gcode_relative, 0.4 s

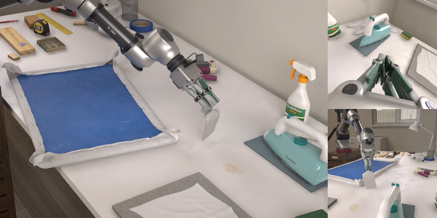R 869 -779 158, 33 -72 -61, -91 -41 0, 4. Camera -109 -1913 998, 50 70 -51, 83 -56 4

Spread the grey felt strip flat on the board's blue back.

G91 G1 X0.6 Y0.4 Z0.8 A0.0 B0.0 C0.0 S0.0
